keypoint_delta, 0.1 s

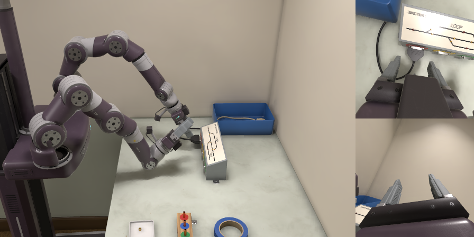R 46 733 1241, 72 -66 20, -10 -38 -92, 72. L 52 865 1404, 49 87 4, 5 1 -100, 74. Base. Camera 958, 0 50 87, 100 0 0

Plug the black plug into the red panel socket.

R500500500 L487468498498501501498500501 B500500500
